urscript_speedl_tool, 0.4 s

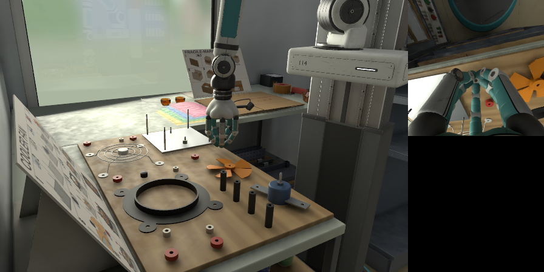R 62 378 1013, 0 100 -1, -60 0 -80, 10, tips 0 -12 147, 12 -4 146, 8 11 147, -9 11 147, -13 -4 146. Base. Camera 1243, 0 33 94, 100 -1 0

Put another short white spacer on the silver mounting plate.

speedl(in_tool([-0.089, -0.007, -0.170, 0.00, -0.01, 0.02]), a=5)
rq_move(255)
set_thumb([0.000, 0.000, 0.000])
set_index([0.000, 0.000, 0.000])
set_middle([0.000, 0.000, 0.000])
set_ring([0.000, 0.000, 0.000])
set_little([0.000, 0.000, 0.000])
set_base([0.000, 0.000, 0.000])
